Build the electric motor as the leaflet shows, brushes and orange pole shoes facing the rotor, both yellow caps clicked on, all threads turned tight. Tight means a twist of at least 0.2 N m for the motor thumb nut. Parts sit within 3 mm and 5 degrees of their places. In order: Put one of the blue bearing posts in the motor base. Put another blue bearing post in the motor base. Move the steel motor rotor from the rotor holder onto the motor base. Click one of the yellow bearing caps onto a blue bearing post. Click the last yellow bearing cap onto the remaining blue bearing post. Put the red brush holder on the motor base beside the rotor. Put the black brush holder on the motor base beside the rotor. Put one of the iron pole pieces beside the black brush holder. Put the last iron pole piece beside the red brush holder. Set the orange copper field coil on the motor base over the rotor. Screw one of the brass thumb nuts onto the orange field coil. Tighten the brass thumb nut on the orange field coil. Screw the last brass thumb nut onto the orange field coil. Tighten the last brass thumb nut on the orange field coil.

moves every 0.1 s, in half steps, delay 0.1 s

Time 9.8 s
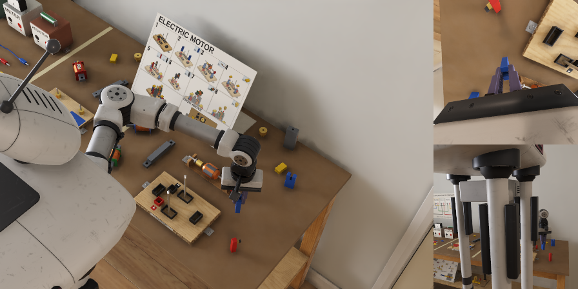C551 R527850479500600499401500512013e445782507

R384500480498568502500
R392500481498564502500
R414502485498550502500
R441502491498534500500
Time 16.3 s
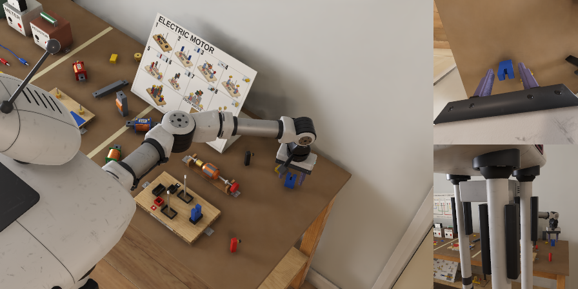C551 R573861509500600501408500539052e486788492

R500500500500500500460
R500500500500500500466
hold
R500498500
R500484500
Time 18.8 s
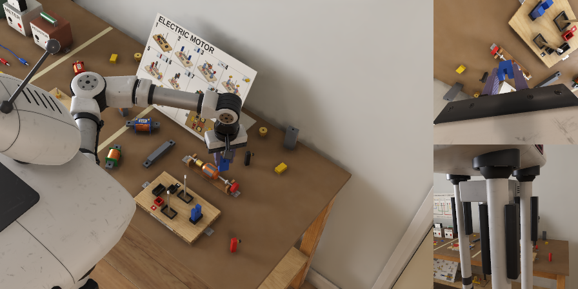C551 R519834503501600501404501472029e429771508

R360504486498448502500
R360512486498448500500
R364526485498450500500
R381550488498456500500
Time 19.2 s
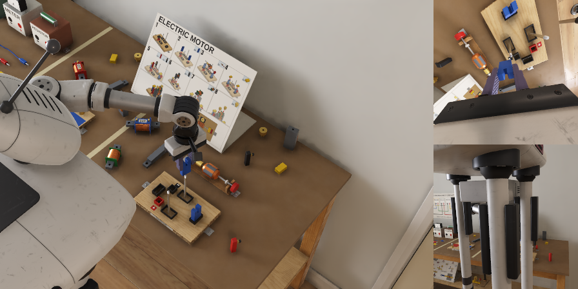C551 R488835499501600501422501437029e401770501

R403570490498464502500
R441574493498478502500
R476562496500492500500
R496536500
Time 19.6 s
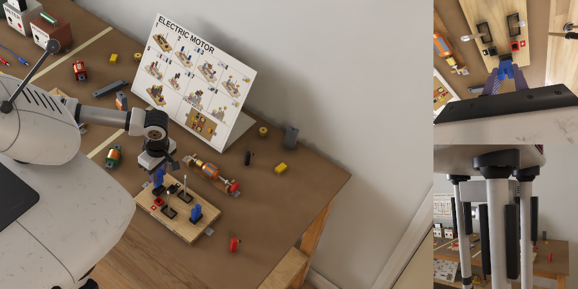C551 R471848497500600500438500422029e383775491

hold
R500500500
hold
hold
R502504500
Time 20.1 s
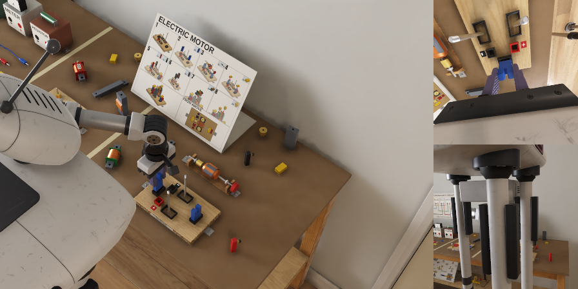C551 R471851497500600500437500422029e382777491

R502506500
R502510500
R502510502
R502510500
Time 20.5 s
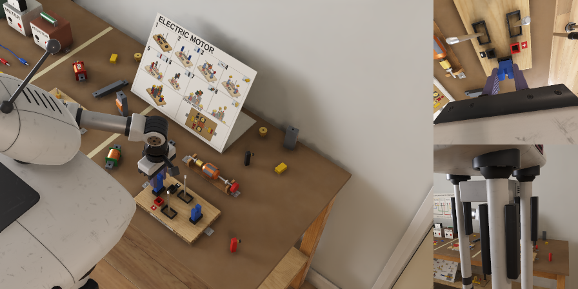C551 R471853497500600500437500422029e383777491

R500510500e502514500
R500512500
R500512500
R500510500
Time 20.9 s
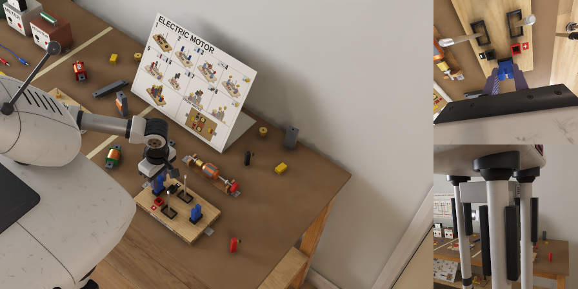C551 R471855497500600500437500422029e383780491

R500510500
R500512500
R500510500
R500510500
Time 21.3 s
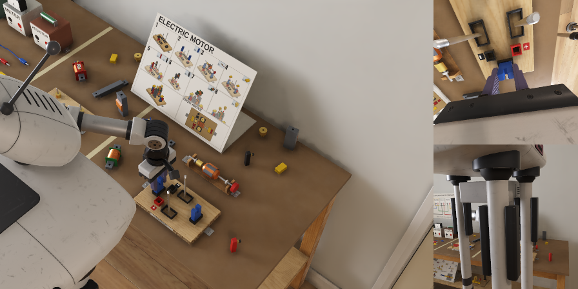C551 R471857497500600500437500422029e383781492

R500500500
hold
hold
hold
hold
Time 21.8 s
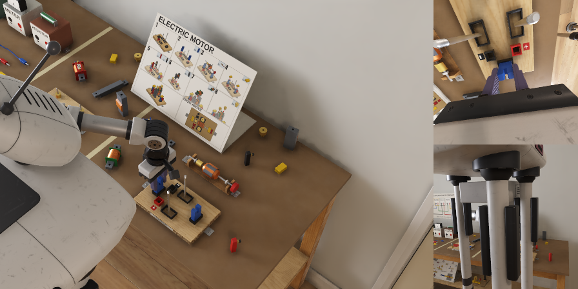C551 R471857497500600500437500422029e383780492

hold
R500500500500500500510
R500500500500500500507
hold
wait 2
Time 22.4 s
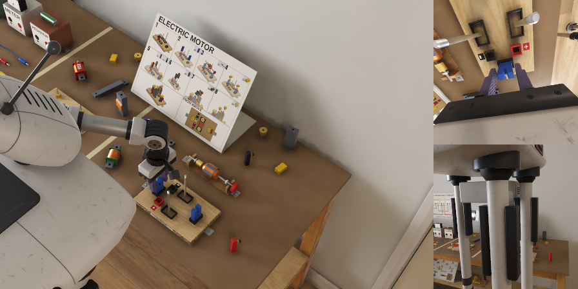C551 R471857497500600500437500422039e383780492

hold
R500488500
R500464500
R512436505500500500526
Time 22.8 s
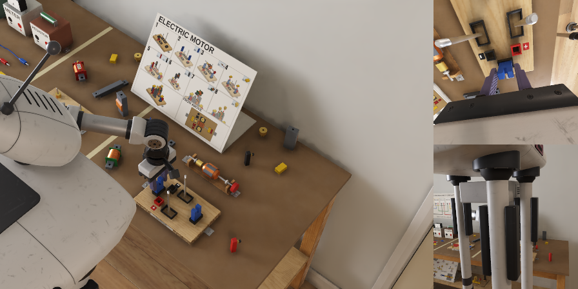C551 R471856497500600500437500422036e383780491

R537412515
R570418526
R599448536
R620478544
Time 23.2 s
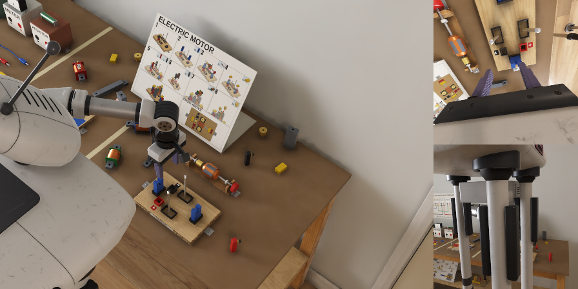C551 R481839501500600500437500422062e389772495

R628494547
R624512546
R612536541
R585556531e586540517
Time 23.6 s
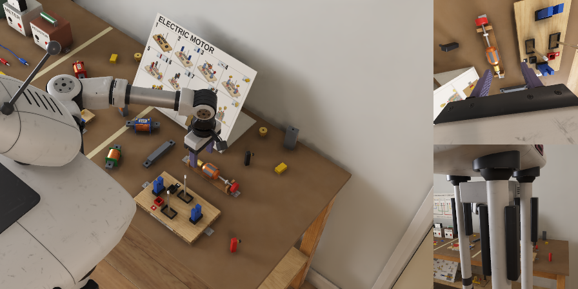C551 R505840511500600500437499422062e413772505

R546562518
R515552507
R500528502
R500508500
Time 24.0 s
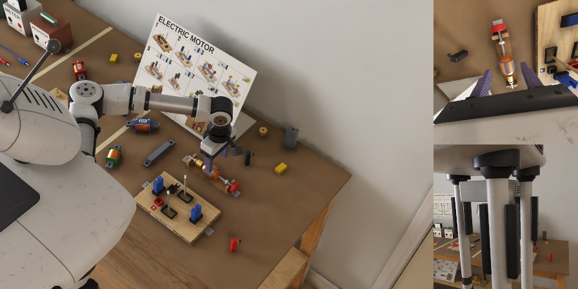C551 R514850514500600500437500422062e425779507

hold
hold
R498522500500502500500
R500544500
R500556500
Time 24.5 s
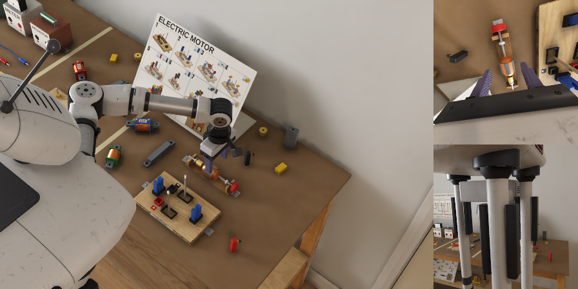C551 R514851514500600500437500422062e425780507

R500552500
R500548500
R500542500
R500526500
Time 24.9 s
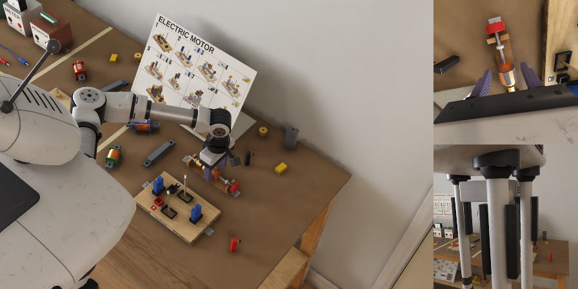C551 R514862514500600500437500423062e426785507

R500510500
hold
R500500500500500500460
R500500500500500500460
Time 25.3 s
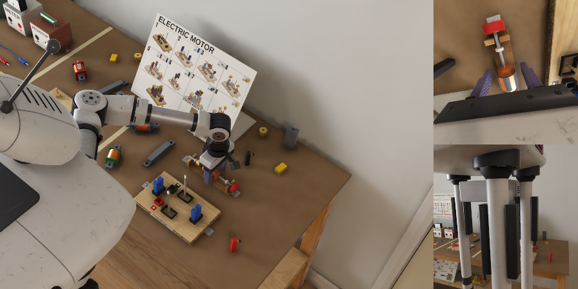C551 R514866514500600500437500423062e427787507

R500500500500500500460
R500498500500500500460
R500498500500500500460
R500500500500500500490
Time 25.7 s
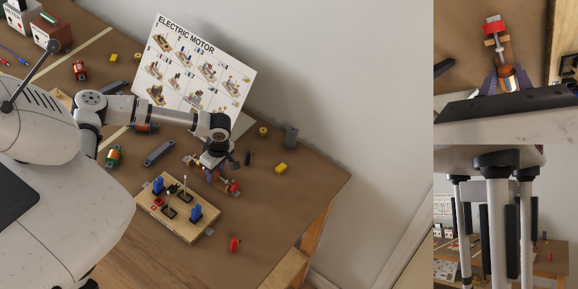C551 R514866514500600500437500423039e427787507

R500496500500500500490
R500476500500500500490
R500454500
R500440500
R500442500
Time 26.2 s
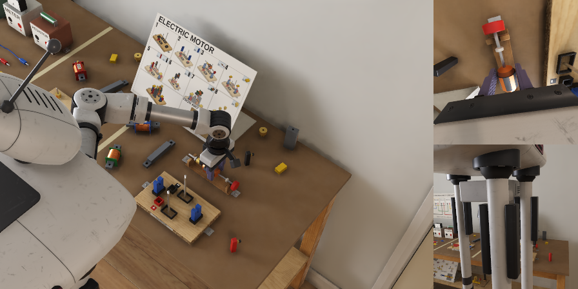C551 R514862514500600500437500423039e426785507

R500462500
hold
hold
hold
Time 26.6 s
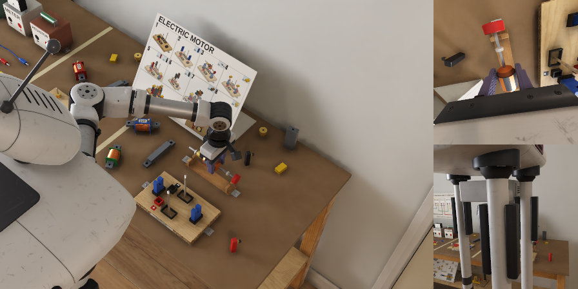C551 R514854514500600500437500423039e426781507

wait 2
R500470500
R500438500
R498400498e492458499
R491384491
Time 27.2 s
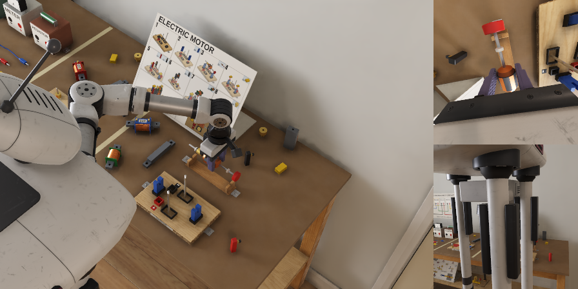C551 R514849514500600500437500423039e425778507

R473386466
R449406438
R428444414
R417480403
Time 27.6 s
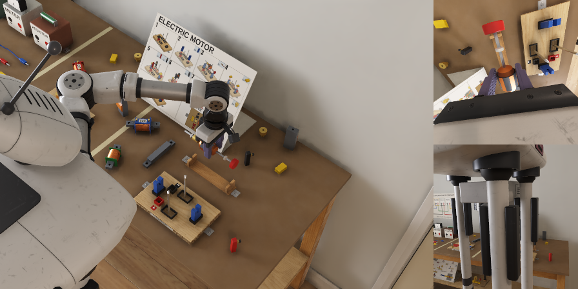C551 R509828507500600500437500423039e419768506

R415516401
R422542406
R444576433
R469602463
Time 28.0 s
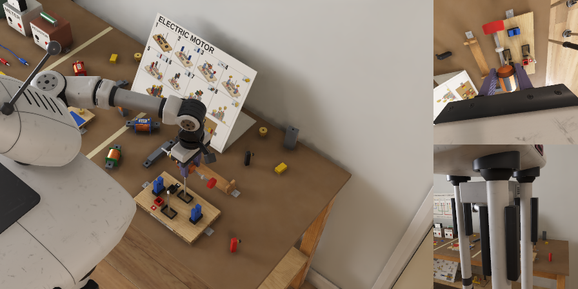C551 R493829488500600501437501423039e404766502

R489596485
R496570494500498500500
R498534498
hold
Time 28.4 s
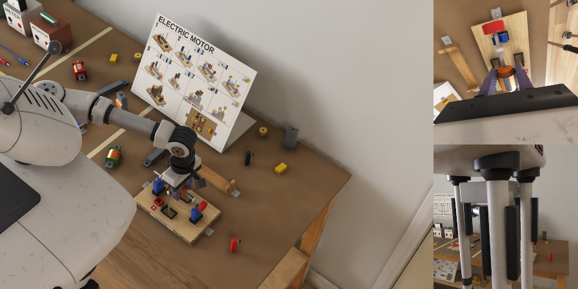C551 R489846483500600500437500423039e402775502

hold
hold
R500498500
R500502500500502500500
R502506500
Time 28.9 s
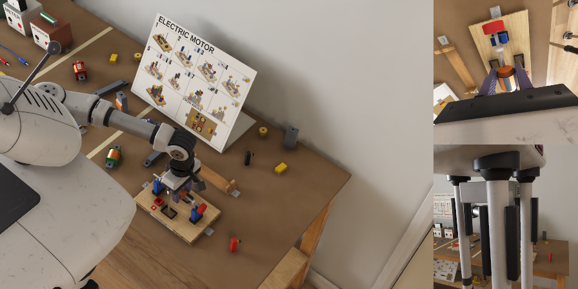C551 R489849483500600500437500422039e402776502

R500508500
R500508500
R500508500
R500508500
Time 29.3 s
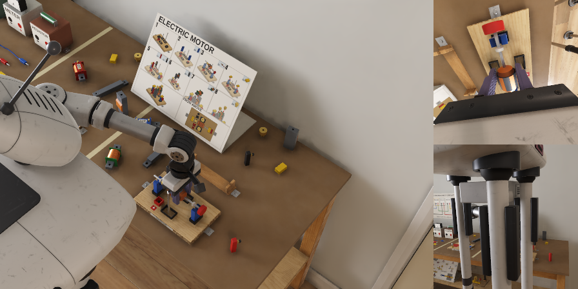C551 R489851483500600500437500423039e402777502

R500510500
R500510500
R500508500e502510502
R500506500
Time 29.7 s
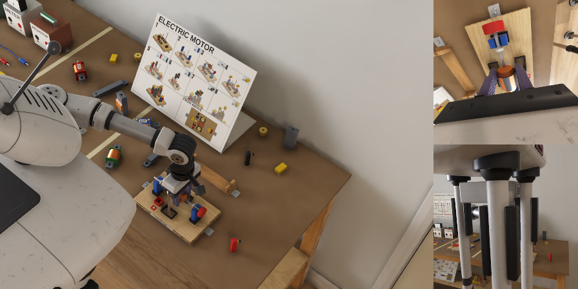C551 R489854483500600500437500423039e403778502

R500508498
R500508500
R500508500
R500508500
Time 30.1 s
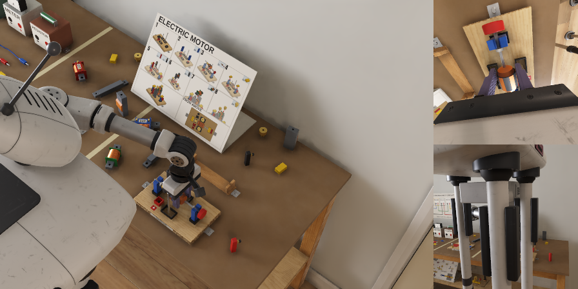C551 R489856483500600500437500423039e403780502

R500508498
R500506500
hold
R500498500
hold
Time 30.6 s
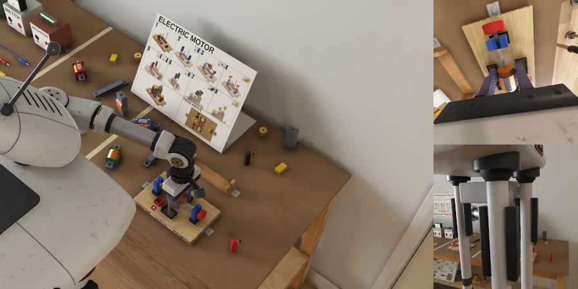C551 R489857483500600500437500423039e403780502

hold
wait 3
R500500500500500500510
R500500500500500500506
hold
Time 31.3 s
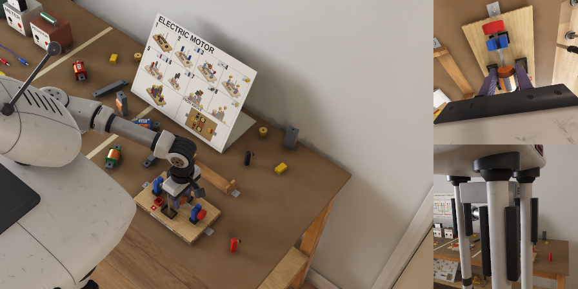C551 R489857483500600500437500423039e403780502

hold
hold
hold
hold
